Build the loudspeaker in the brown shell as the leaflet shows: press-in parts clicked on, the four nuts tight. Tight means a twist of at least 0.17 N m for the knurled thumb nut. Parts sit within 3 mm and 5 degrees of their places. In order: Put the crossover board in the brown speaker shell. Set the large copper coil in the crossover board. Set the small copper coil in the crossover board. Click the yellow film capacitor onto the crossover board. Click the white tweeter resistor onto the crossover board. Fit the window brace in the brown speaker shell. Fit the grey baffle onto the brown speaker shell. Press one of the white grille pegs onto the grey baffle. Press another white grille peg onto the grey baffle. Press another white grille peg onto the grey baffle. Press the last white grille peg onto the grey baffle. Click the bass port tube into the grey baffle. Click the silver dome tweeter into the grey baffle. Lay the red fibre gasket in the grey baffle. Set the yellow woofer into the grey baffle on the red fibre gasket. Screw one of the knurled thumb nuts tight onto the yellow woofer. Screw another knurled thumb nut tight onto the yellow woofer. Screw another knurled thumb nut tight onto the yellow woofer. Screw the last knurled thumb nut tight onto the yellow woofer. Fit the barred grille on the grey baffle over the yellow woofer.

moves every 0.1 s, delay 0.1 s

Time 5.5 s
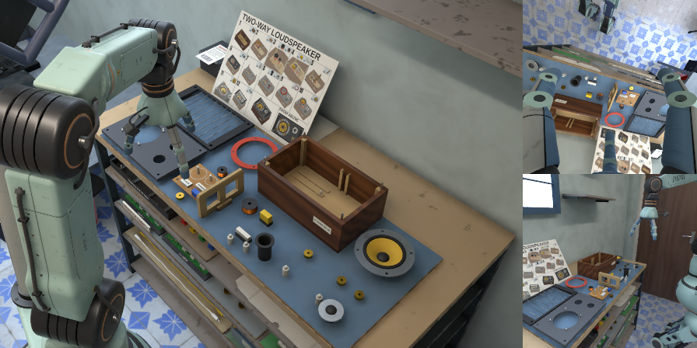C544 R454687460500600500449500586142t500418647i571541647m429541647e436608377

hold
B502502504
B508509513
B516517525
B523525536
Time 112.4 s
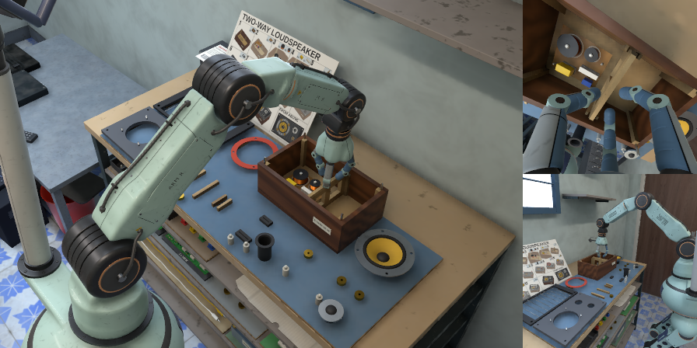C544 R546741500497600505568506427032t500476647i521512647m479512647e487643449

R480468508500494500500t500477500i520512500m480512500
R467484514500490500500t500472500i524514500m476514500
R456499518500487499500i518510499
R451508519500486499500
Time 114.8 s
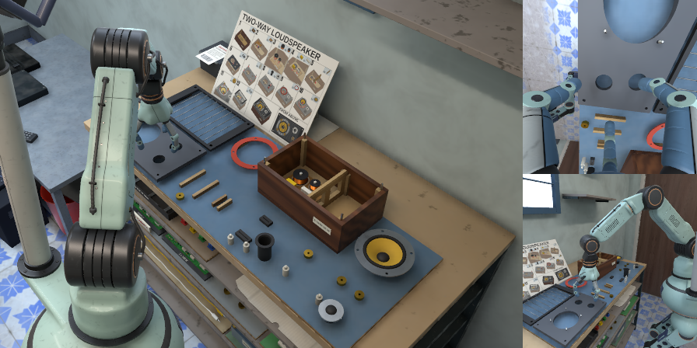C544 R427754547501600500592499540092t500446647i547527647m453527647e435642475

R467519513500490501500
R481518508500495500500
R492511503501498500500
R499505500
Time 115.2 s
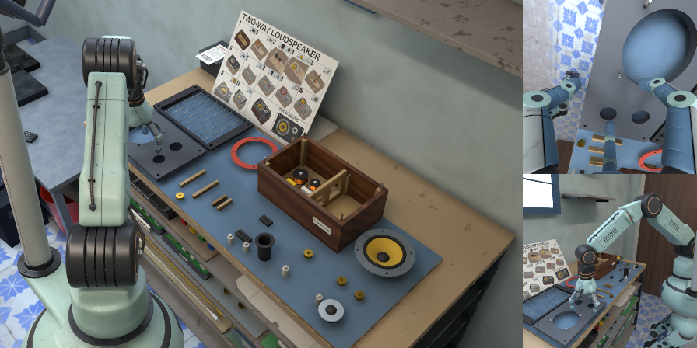C544 R414761552501600499586500551092t500446647i547527647m453527647e427650481

hold
hold
hold
R500506500
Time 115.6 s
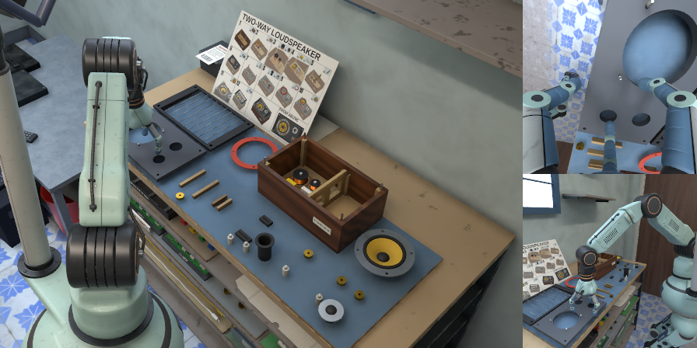C544 R414762552500600500586500551092t500446647i547527647m453527647e427651482

R501513499
R501516499
R500515500
R500510500
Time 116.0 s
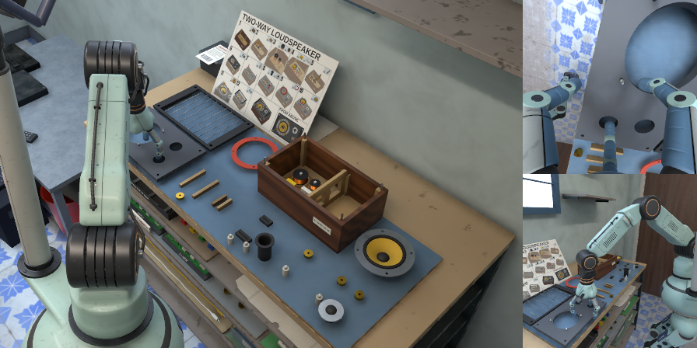C544 R415767552500600500586500551092t500446647i547527647m453527647e427653483

R500505500
R500502500
hold
Rt500505500i495498500m504498500
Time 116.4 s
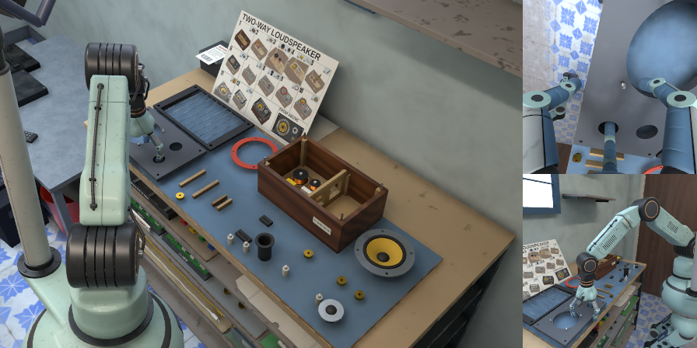C544 R415770552500600500586500551092t500446647i547527647m453527647e427655484

hold
Rt500505500i495498500m504498500
Rt500505500i496497500m504498500
Rt500505500i496497500m504498500
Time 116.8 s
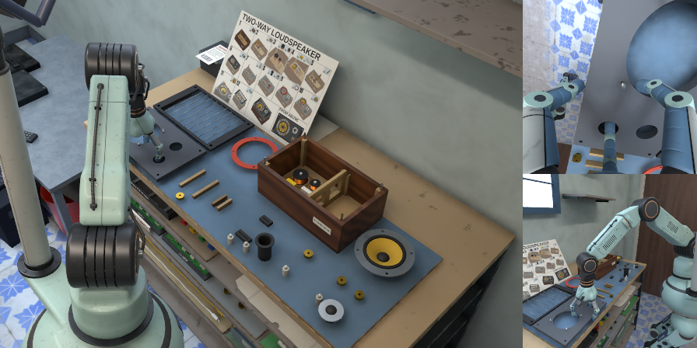C544 R415770552500600500586500551083t500451647i543525647m457525647e427654484

Rt500505500i500499500m504497500
Rt500501500i499500500m501500500
Rt500511498i486492498m514492497
Rt500521495i472484492m527485492
Rt500529491i463479486m536479486
Rm535480486
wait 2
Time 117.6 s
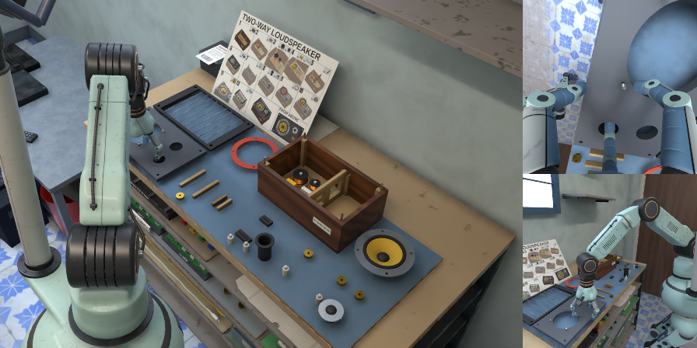C544 R415770552500600500586500551074t500456646i540523646m461522646e427655484

R500485500
R501469500
R501455500
R502447500500500500500
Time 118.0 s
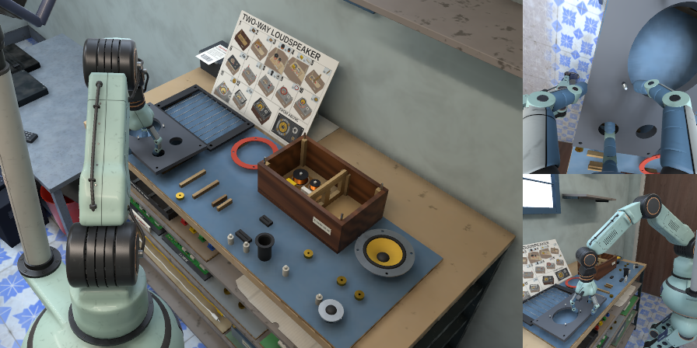C544 R415761552500600500586500551073t500457646i540522646m461522646e427651482

R508448497
R518456491
R531469484t500526493i463482486m535481486
R541480480
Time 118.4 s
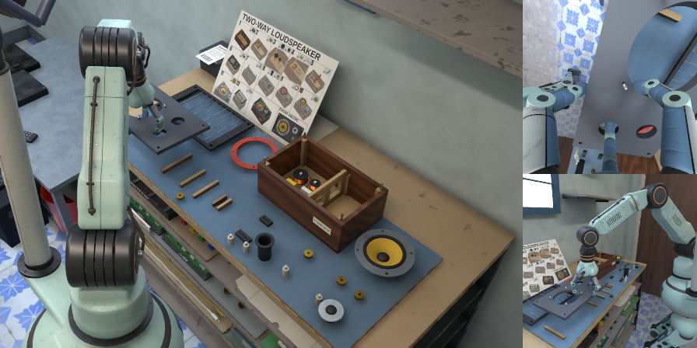C544 R420741549500600500586500551073t500457646i540522646m461523646e430640474

R547488477
R549493476
R550494475
R550494475
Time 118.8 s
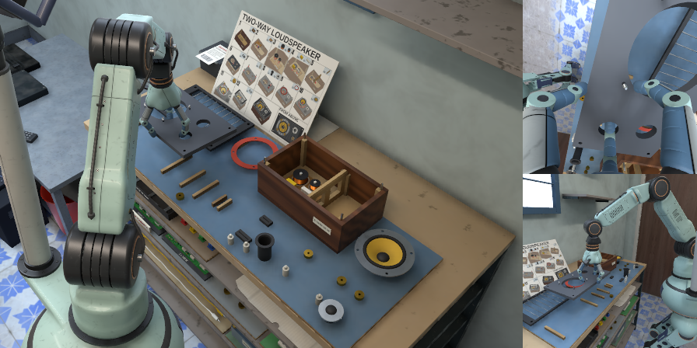C544 R441737539500600500586500551073t500457646i540523646m461523646e439632465

R550494476
R550494475
R550494475
R549494476
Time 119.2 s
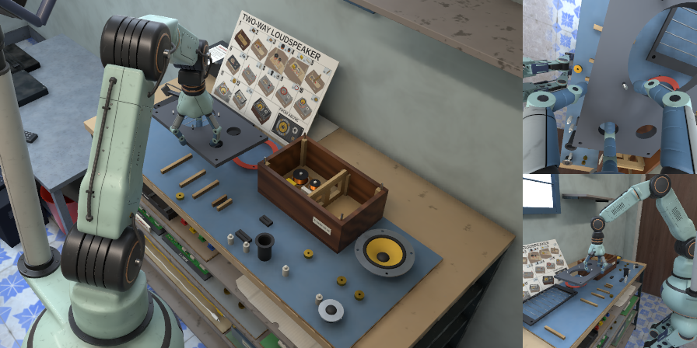C544 R462735528499600500586501551073t500457646i540523646m461523646e448627457

R550494476i463483486m536482486
R549494476
R550494475
R549494475
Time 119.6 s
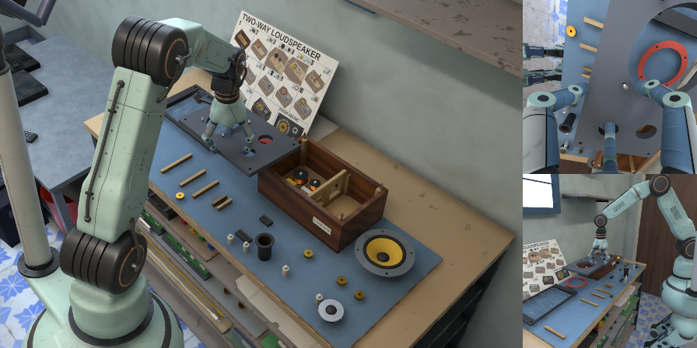C544 R484733517499600500586501552073t500458646i540523646m461523646e455624451

R549495476
R550494476
R550494475
R549494475500501499500
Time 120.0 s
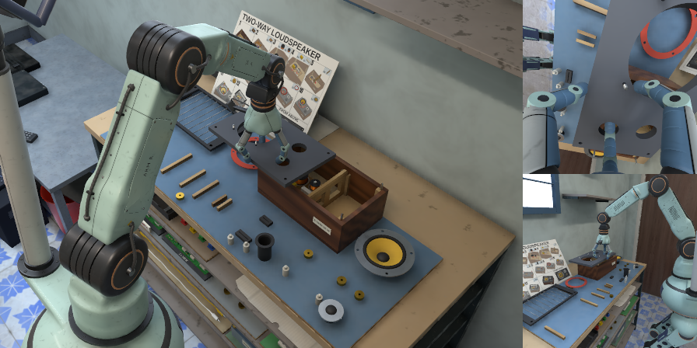C544 R505731506499600500586501552073t500458646i540523646m461523646e463624446

R549495476
R549495476
R548496476t500525493i462483485m536482486
R542501479
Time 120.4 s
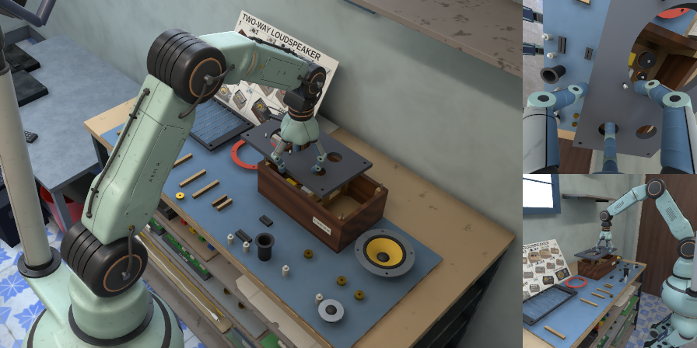C544 R527729496499600499586501551073t500458646i540523646m461523646e471627443

R528514486
R512526494
R503521499t500524493m537483486
R500510500
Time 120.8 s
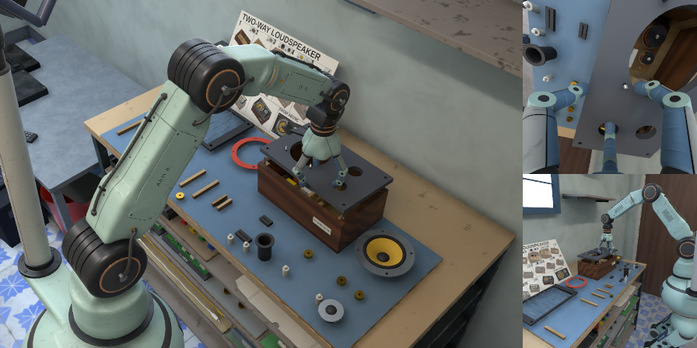C544 R537737491499600499586501551073t500458646i539524646m460523646e479631443

R499502500
hold
hold
R498501500503498499500
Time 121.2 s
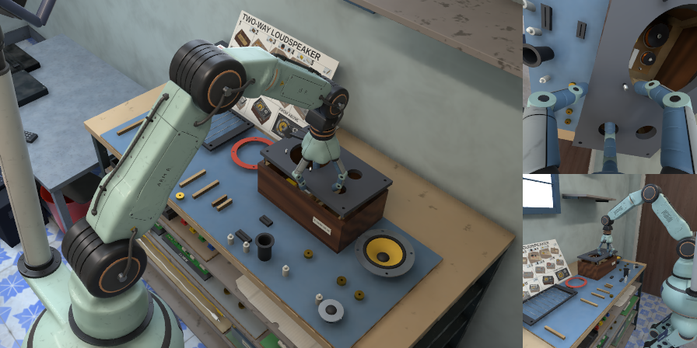C544 R537738491500600499586500551073t500458646i539524646m460523646e479632444

R496503499504497498500
R497506498503498498500
R498509500m538484486
R500511501
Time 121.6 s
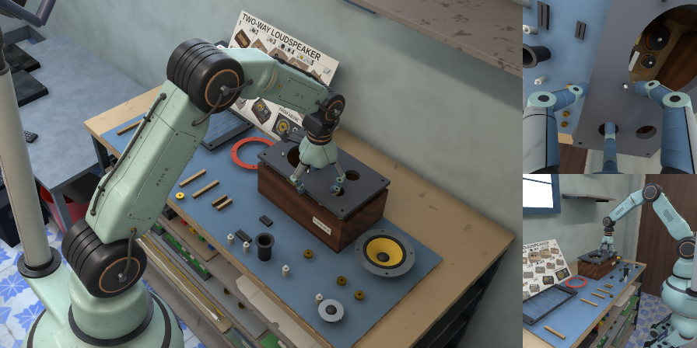C544 R536740490502600503585497553073t500458646i539524646m460523646e479631443

R500512500
R500509500
R499504500
R499500500
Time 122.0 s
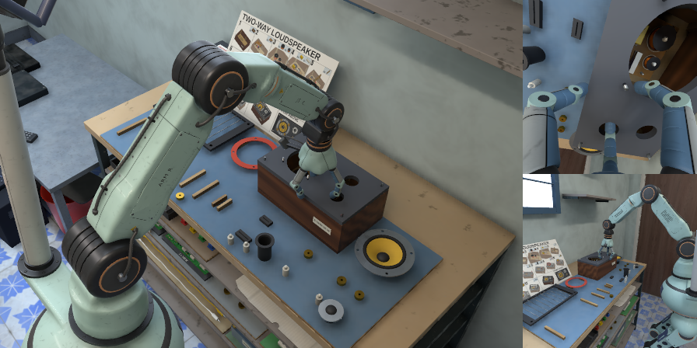C544 R536745491501600503585497553073t500458646i540524646m460524646e480633444

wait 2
R500501500500499500500t500512498i480491496m520491496
Rt500500501i500500501m500500501
Rt500498500i502501500m498501500
Rt500496500i503502500m497502500
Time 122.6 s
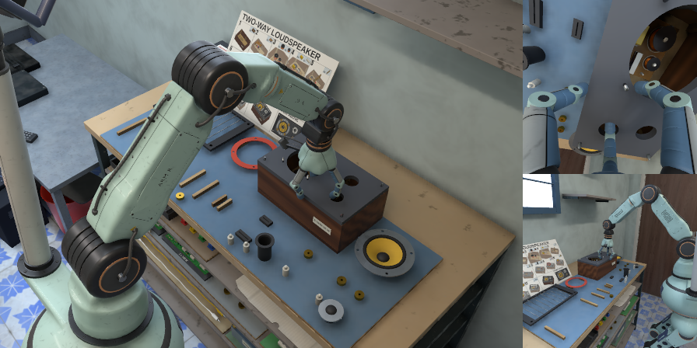C544 R536745491502600503584497554075t500458646i540525647m459524647e480633444

Rt500491500i505503500m495503500
Ri505502500
Ri502500500m499501500
Rm501499500
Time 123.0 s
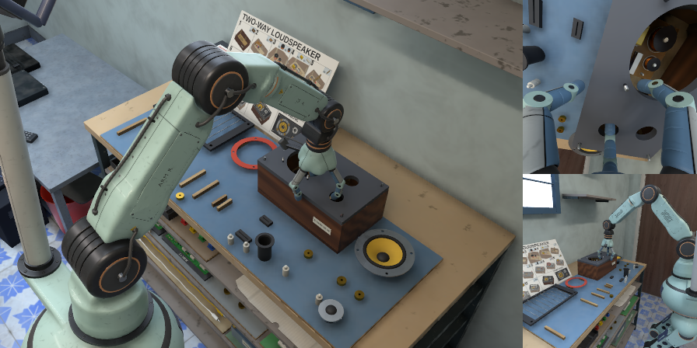C544 R536746491502600503584497554088t500450646i545527647m454527647e480633444

R500492500i499499500
R500479500
R498470499500501500500t500512500i490494500m510494500
R495470497500503500500
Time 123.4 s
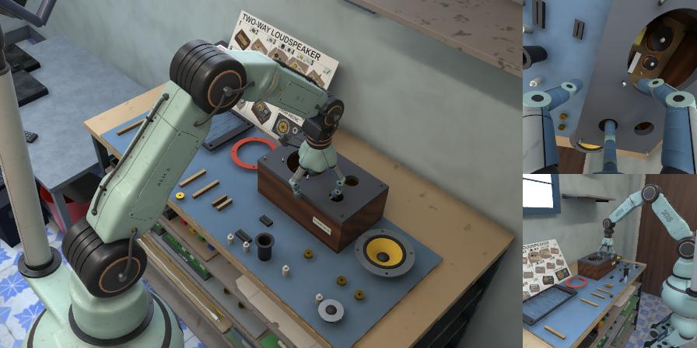C544 R536741491502600503584497554088t500448646i545527647m455526647e479631443

R490479494500506500500t500512500i490494500m510494500
R483492490499510501500t500512500i490494500m511494500
R479502488499512501500t500512500i489493500m511494500
R478506487499513501500t500512500i489493500m511493500
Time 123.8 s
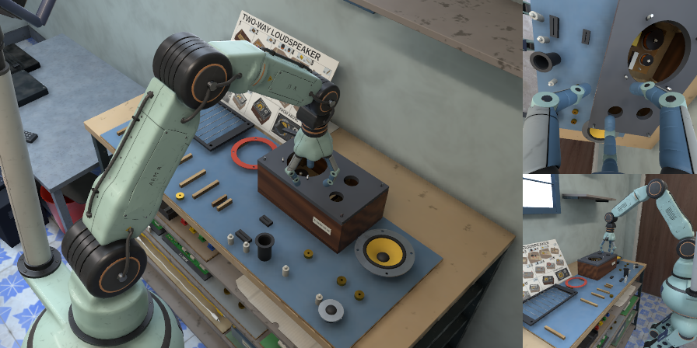C544 R531733488502600503589497546061t500463647i534520647m467519647e473626439

R478507486500513501500t500510500i489493500m510494500
R477509486500513501500t500507498i491495497m509494497
R477509486499513501500t500503500i496498500m504498500
R478508487499512501500t500507498i491495496m510495496
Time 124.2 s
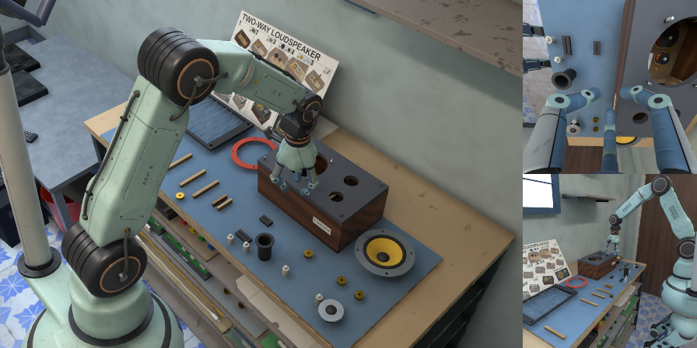C544 R521736482501600503596498528032t500477646i521512646m479512647e468622436

R478508487500512500500t500515494i482489490m518490490
R477508487500513500500t500503499i496497498m505497498
R477508487499513501500t500493503i507504504m492504504
R478508487499513501500
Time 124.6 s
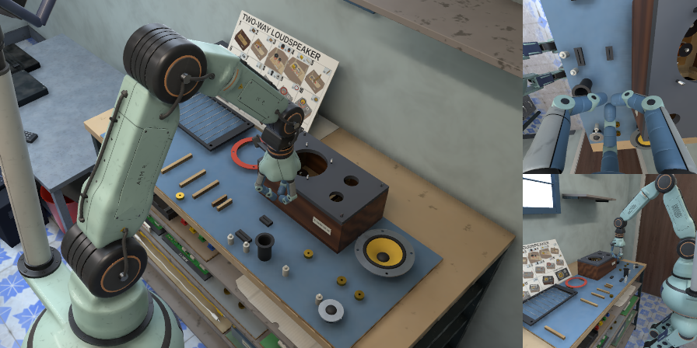C544 R512740476501600502600498509004t500487642i508504640m493505640e464619433

R478508487499512501500t500495502
R477508486500512501500i503502501
R478509486500513500500
R478510487499513500500
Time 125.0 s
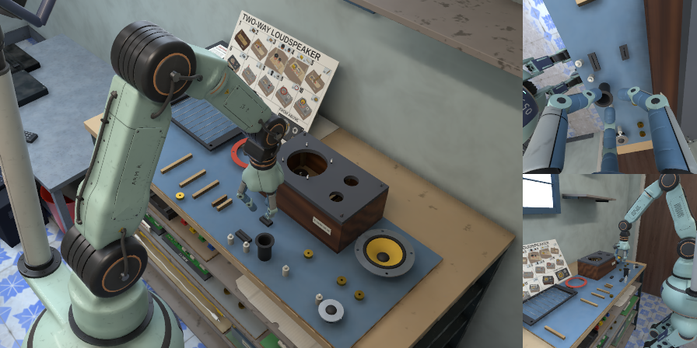C544 R502743471500600501600500490028t500478646i519511646m481511646e460616430

R480514489499511501500
R483522490499509501500
R489529493500506500500
R495534497500503500500
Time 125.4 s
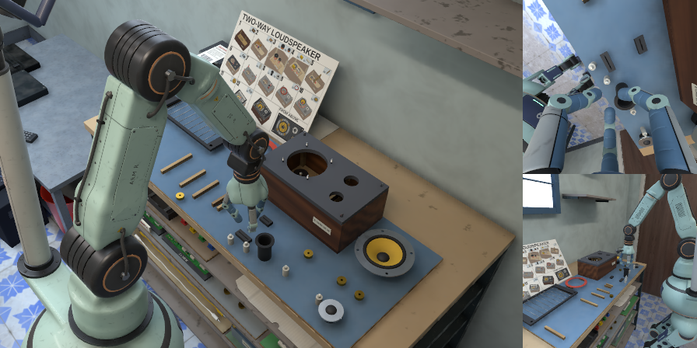C544 R493750466500600500596500474028t500478646i519511646m481511647e459616431

R498529499
R500517500
R500506500
R500502500
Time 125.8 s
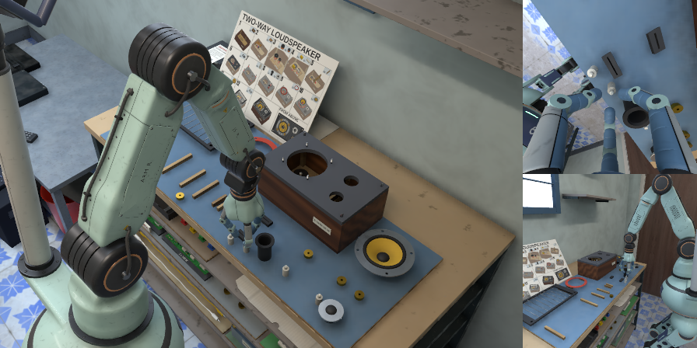C544 R492761465500600499596500471028t500478646i519511646m481511647e466621438

R500501500
hold
hold
hold
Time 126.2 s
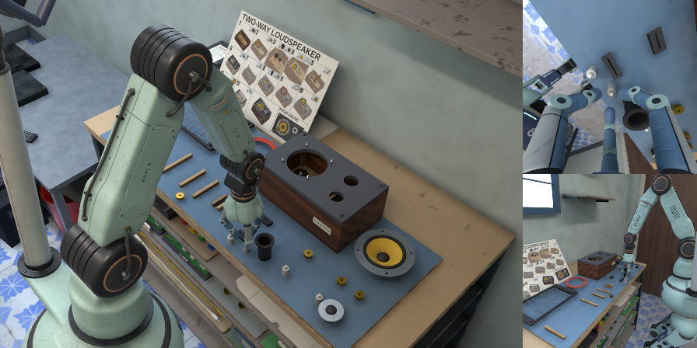C544 R492762465500600500596500471028t500478646i519511646m481511647e466622438

R501507500
R502515500
R502519500500501500500
R501518500
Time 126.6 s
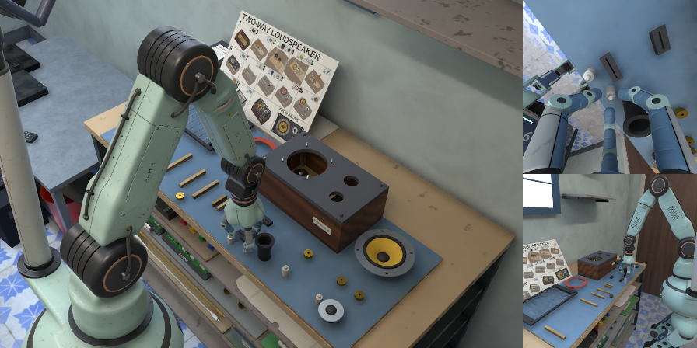C544 R493766465500600500596500471028t500478646i519511646m481511647e468624440

R500512500
R500506500
hold
hold
